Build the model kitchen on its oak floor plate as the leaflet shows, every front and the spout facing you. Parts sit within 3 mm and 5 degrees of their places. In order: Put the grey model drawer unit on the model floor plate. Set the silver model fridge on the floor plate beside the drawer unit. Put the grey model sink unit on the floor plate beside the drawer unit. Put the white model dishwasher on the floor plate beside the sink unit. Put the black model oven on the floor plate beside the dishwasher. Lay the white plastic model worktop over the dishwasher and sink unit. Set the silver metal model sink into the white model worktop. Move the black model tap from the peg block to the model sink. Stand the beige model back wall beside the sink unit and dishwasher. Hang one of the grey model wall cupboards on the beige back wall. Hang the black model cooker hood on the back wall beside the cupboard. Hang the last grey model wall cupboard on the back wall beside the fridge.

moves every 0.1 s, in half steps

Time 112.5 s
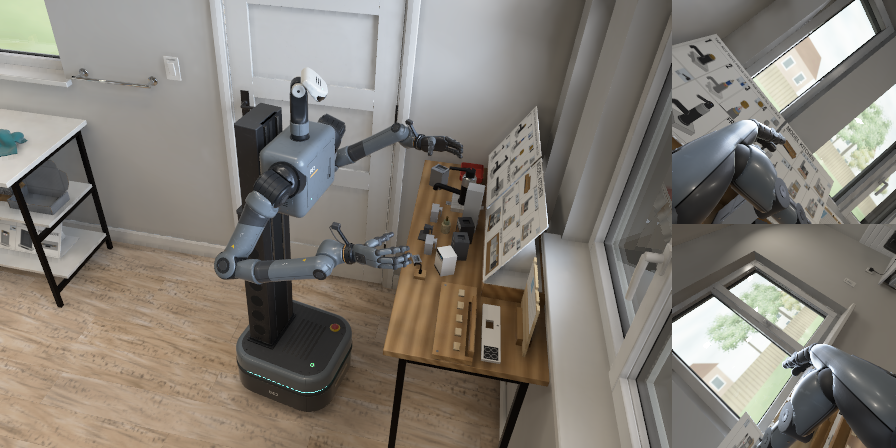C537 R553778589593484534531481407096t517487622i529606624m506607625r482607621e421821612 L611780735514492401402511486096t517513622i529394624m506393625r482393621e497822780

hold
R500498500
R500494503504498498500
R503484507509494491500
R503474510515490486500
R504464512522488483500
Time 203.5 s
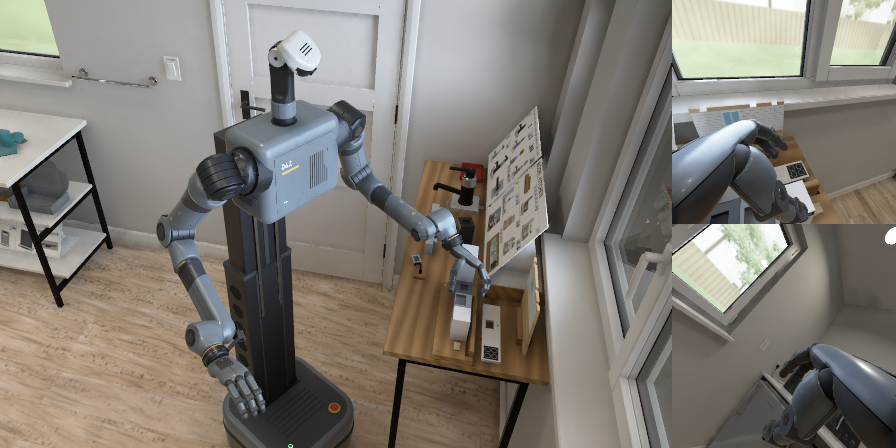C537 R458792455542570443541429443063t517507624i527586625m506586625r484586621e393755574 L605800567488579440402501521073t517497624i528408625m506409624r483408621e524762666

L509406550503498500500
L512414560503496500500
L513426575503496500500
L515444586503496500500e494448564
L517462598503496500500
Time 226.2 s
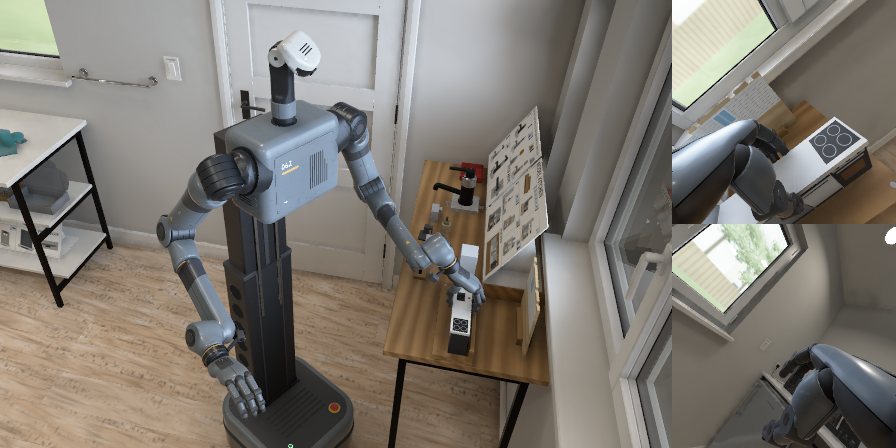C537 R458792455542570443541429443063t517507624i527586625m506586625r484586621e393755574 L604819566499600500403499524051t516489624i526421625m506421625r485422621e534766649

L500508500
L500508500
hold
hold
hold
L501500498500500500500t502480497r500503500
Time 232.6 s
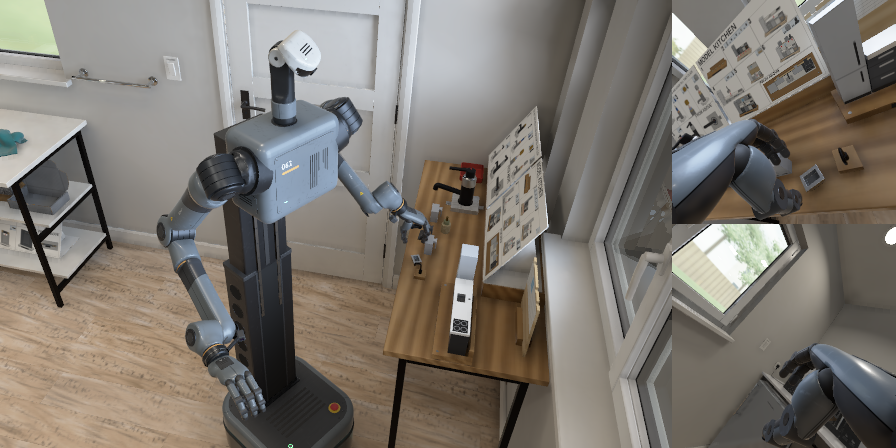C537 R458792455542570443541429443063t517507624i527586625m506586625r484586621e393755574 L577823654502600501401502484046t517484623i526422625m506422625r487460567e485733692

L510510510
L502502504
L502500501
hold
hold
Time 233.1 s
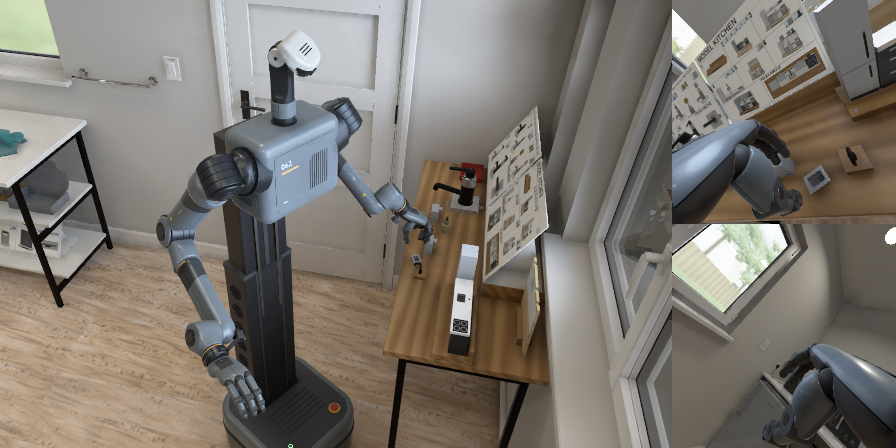C537 R458792455542570443541429443063t517507624i527586625m506586625r484586621e393755574 L579825656503600501401503484046t517484623i526422625m506422625r487460567e487734692

L501504498
L502520494e509512494
L504538491
L505546489
L506546487
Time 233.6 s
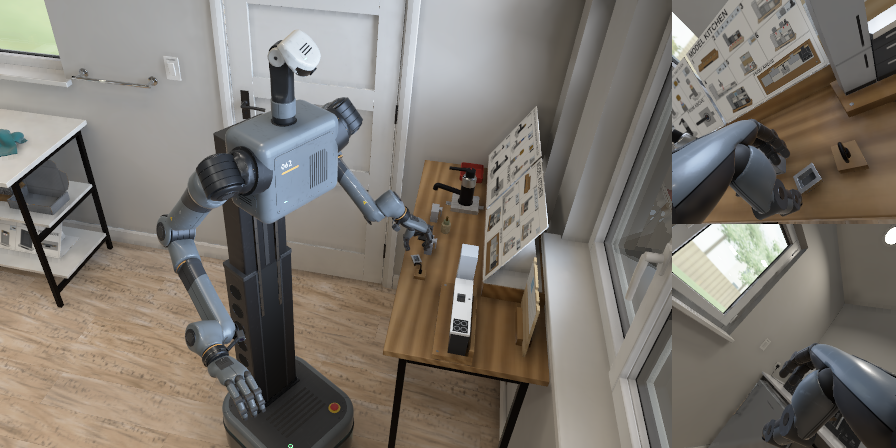C537 R458792455542570443541429443063t517507624i527586625m506586625r484586621e393755574 L579833654502600501401503484046t517484623i526422625m506422625r487460567e488739690

L505544489
L503538490
L501534491
L503528492e508518489
L501516496
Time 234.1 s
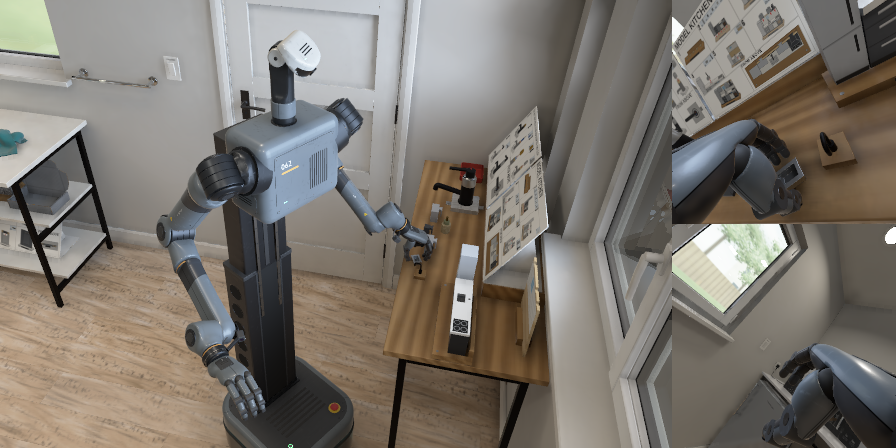C537 R458792455542570443541429443063t517507624i527586625m506586625r484586621e393755574 L580842651502600501401503484046t517484623i526422625m506422625r487460567e490746684

hold
hold
L500500500t500496500i500503500m500503500
Lt500494500i500505500m500506500
Li500505500
Lt500496500i500505500m500506500
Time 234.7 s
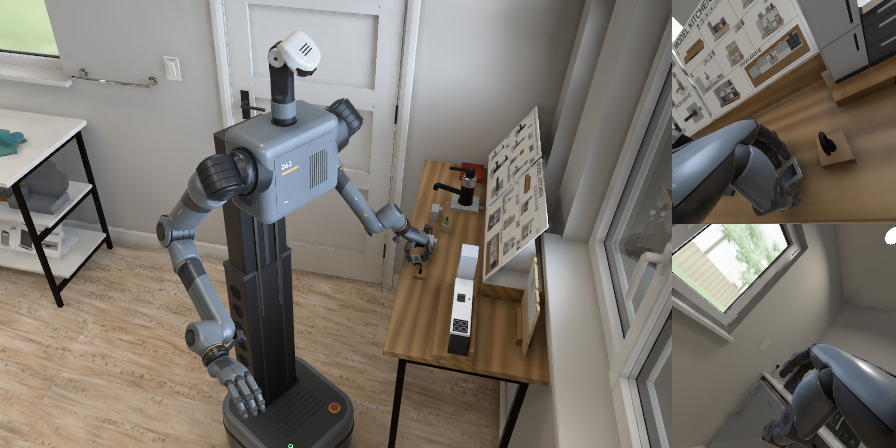C537 R458792455542570443541429443063t517507624i527586625m506586625r484586621e393755574 L580842651502600501401503484036t517479623i526427625m506427625r487460567e490746684

Lt500496500i500505500m500506500
Li500505500m500506500
Lt500496500i499505500m500506500
Lt500501500i499505500m500503500
Li499506500m500501499
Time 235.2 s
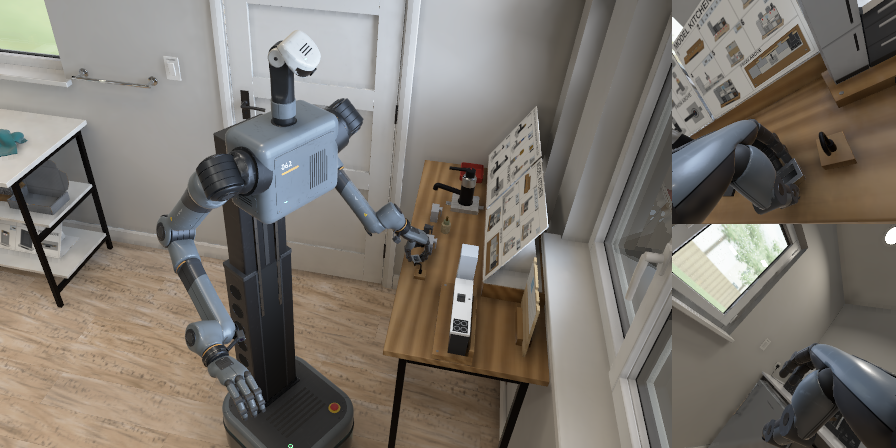C537 R458792455542570443541429443063t517507624i527586625m506586625r484586621e393755574 L580842651502600501401503484028t517478624i525433625m506434625r487460567e490746684

Lt500496499i500501499m500503498r500500499
Lt501490498i500501499m500504498r500500497
Lt501487498i500501499m500505499
Lt501489498i500503499r500500497
Lt500491498i500504499r500500497
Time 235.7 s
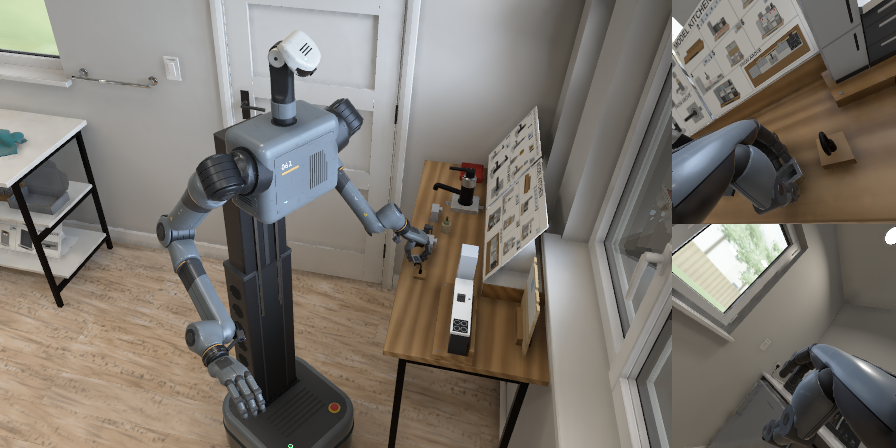C537 R458792455542570443541429443063t517507624i527586625m506586625r484586621e393755574 L580842651502600501401503484026t517476623i525433625m506434625r487459564e490746684

Lm500506498r500500497
Lr500500497
hold
L500496500r500500497
L498474499
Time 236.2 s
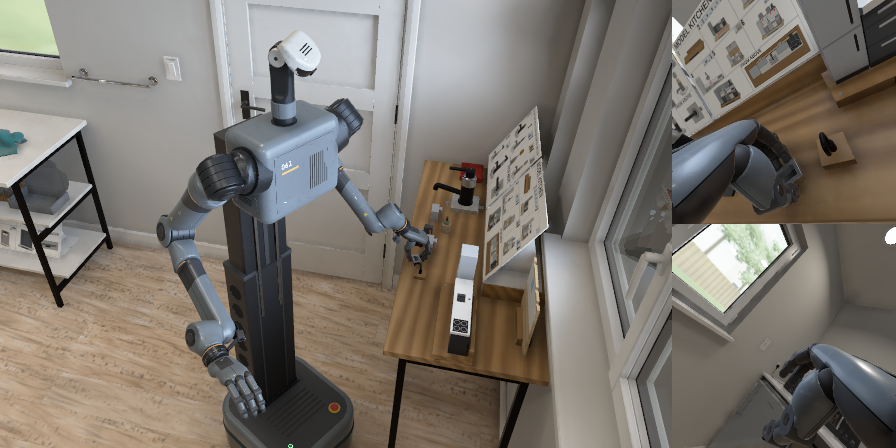C537 R458792455542570443541429443063t517507624i527586625m506586625r484586621e393755574 L580842651502600501401503484026t517476623i525433624m506434625r487459559e490746684

L498448499
L501432496r500499498
L501424491e501462530
L503410485501502498500e503456534
L504400481503504500500r500498499
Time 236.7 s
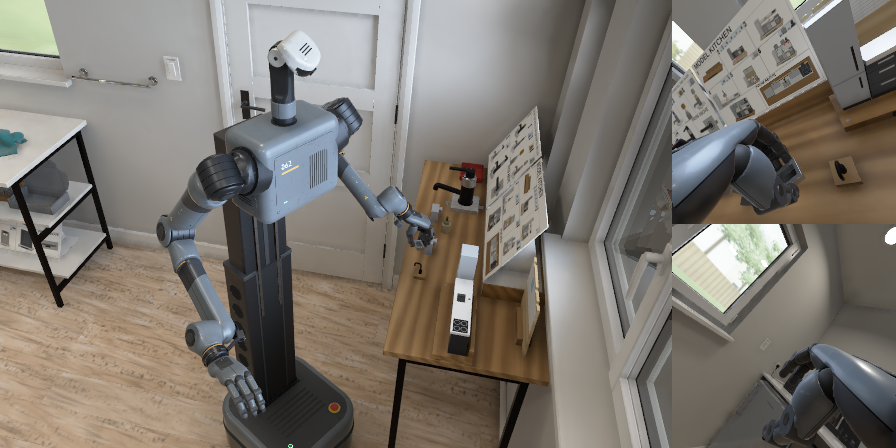C537 R458792455542570442541429443063t517507624i527586625m506586625r484586621e393755574 L581821649503600502401504485026t517476623i525433624m506434625r487458557e489737691

L506396475503504500500
L508396469501506498500e511464525
L510402455502508497500e523476519
L514414439503510495500e536498511
L521434422506514492500e554524499
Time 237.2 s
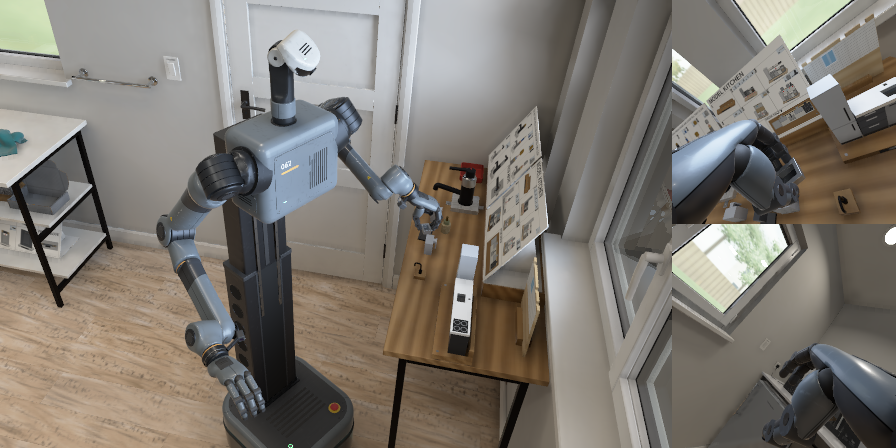C537 R457792455542570442541429443063t517507624i527586625m506586625r484586621e393755574 L584795636507600504401507492026t517476623i525433624m506434625r486457556e494730697

L524456407506516492500e571544489
L527476396506518492500
L528492395507520490500
L526500394507520490500
L526500394507520490500e584556444
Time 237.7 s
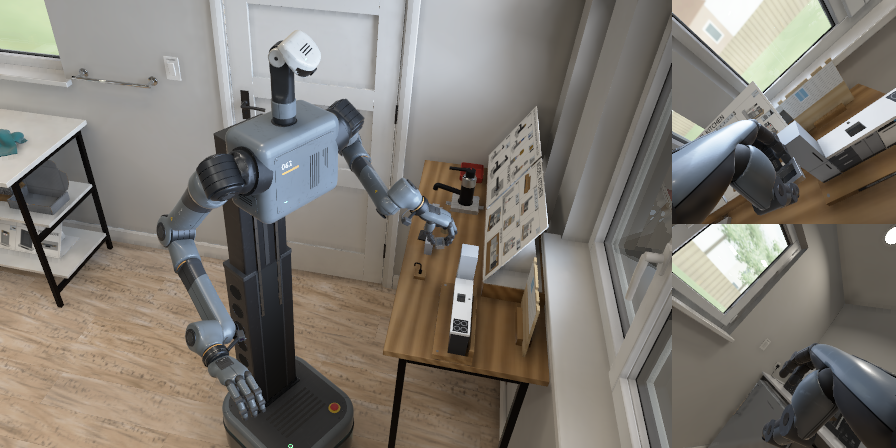C537 R458792455542570443541429443063t517507624i527586625m506586625r484586621e393755574 L591791609516598508402516510026t517476623i525433624m506434625r486457556e514745689

L526504394507520490500e583550439
L525512395506518492500e571546435
L523538409505516493500e552538437
L521562422505514493500e538530443
L523570440502512494500e528524451
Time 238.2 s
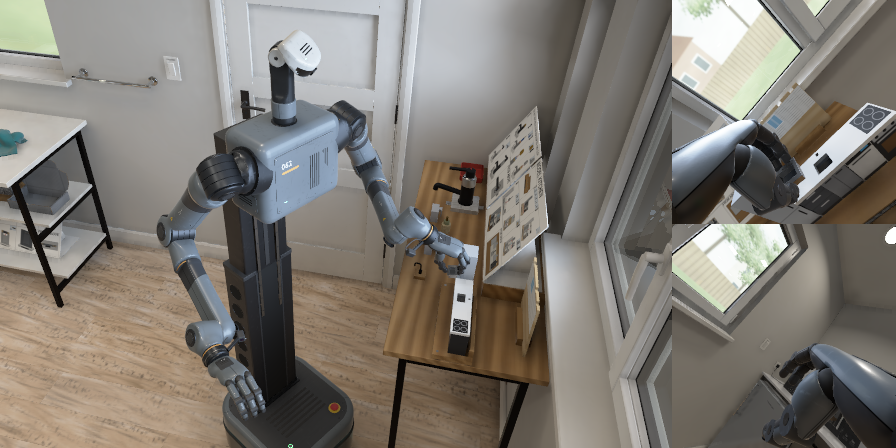C537 R458792455542570443541429443063t517507624i527586625m506586625r484586621e393755574 L598801584525596511406522526026t517476623i525433624m506434625r486457556e532757672

L526566452500508497500
L531554463
L530538472
L519522484
hold
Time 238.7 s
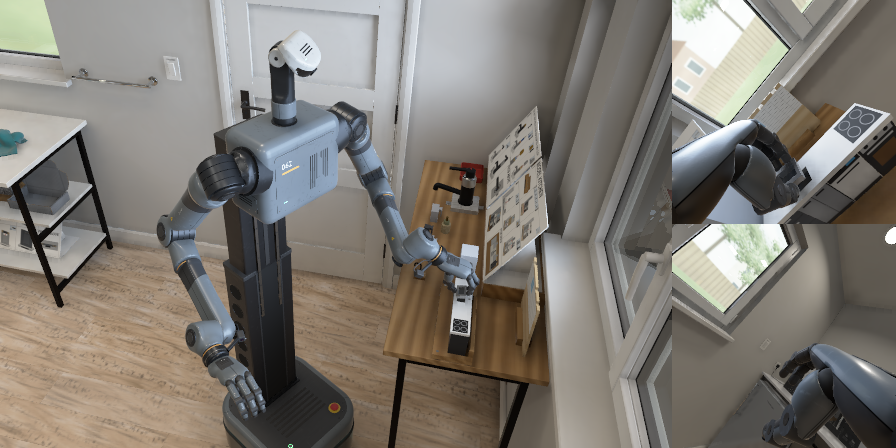C537 R458792455542570443541429443063t517507624i527586625m506586625r484586621e393755574 L604811576526596511406522528026t517476623i525433624m506434625r486457556e536761662

L500502500
hold
hold
hold
hold
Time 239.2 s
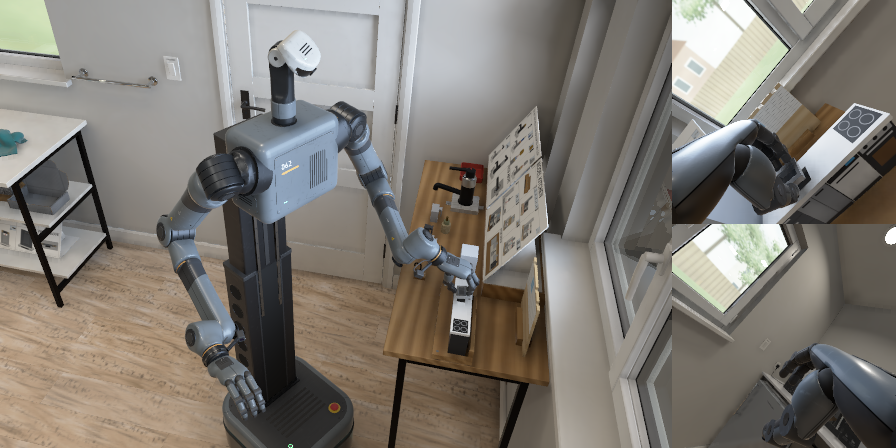C537 R458792455542570443541429443063t517507624i527586625m506586625r484586621e393755574 L604812576526596510407522528026t517476623i525433624m506434625r486457556e536761662

hold
L500502500
L500506500500500497500t502491498m500506497
L500508500
L500508500
L500506500
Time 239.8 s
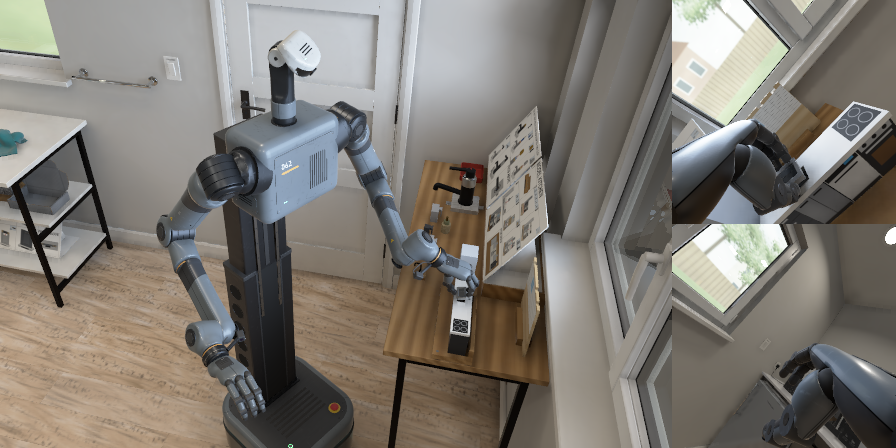C537 R458792455542570443541429443063t517507624i527586625m506586625r484586621e393755574 L604813576527596510407523528026t518476623i525433624m506435624r486457556e536761662

L500506500
L498504499499502502500t499491498
L495502497498502503500
L497502498497500508500
L500502500496500509500
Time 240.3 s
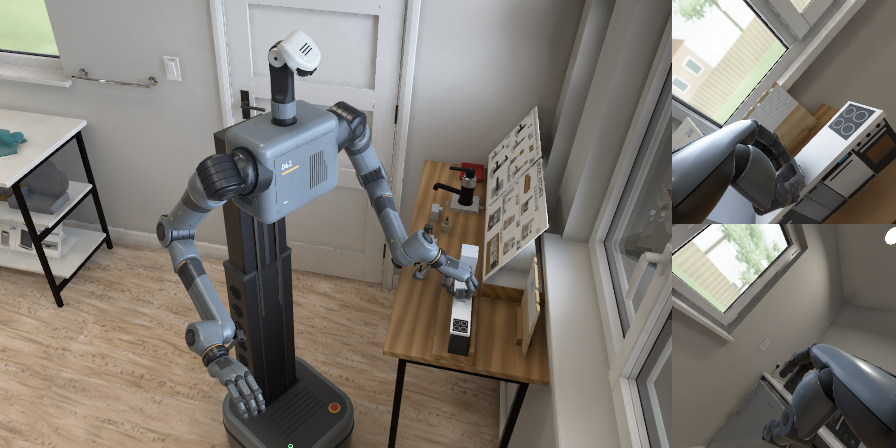C537 R458792455542570443541429443063t517507624i527586625m506586625r484586621e393755574 L604814576524597509406521528026t517476623i525433624m506435624r486457556e536761662

L504502501495500511500
L503502502496500512500
L504502501495500514500
L504502501494500513500
L503502502495500511500
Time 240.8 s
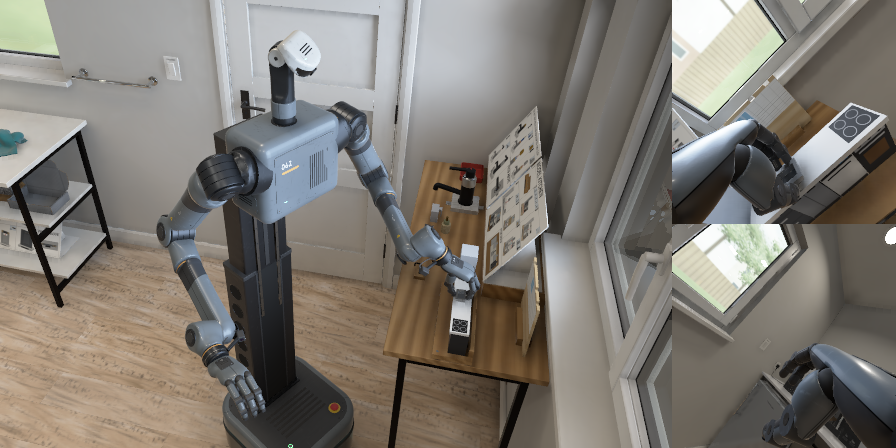C537 R458792455542570443541429443063t517507624i527586625m506586625r484586621e393755574 L604815576514599505405513527026t517476623i525433624m506435624r486457556e537760662

L503502502496500512500
L506502502496500512500
L506500502496500512500
L503502502496500509500
L503506502e508496503
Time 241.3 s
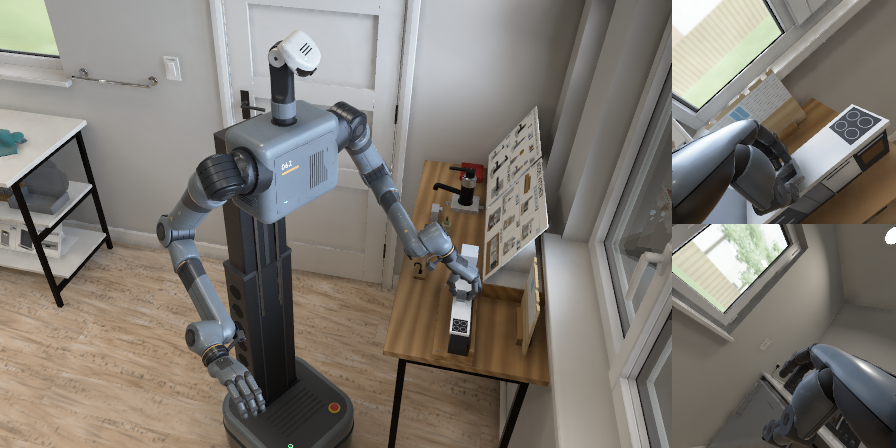C537 R458792455542570443541429443063t517507624i527586625m506586625r484586621e393755574 L605816576503600500404503527026t517476623i525433624m506435624r486457556e538760663

hold
L502504501
hold
hold
L500500500
hold
